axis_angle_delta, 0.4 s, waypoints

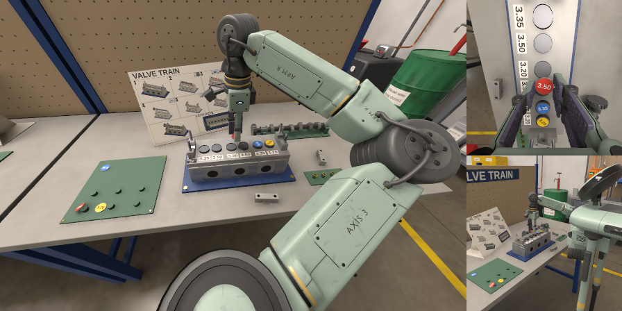R 635 -69 164, 0 0 -100, 100 1 0, 29. Base. Head -7 45. Camera 237 -10 460, 70 -9 -70, -12 -99 0

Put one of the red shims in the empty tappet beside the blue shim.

position: -0.3 -2.5 -2.4; rotation: -0.84 0.50 -0.20 0.2; gripper: 2.6
head: 0.1 0.0
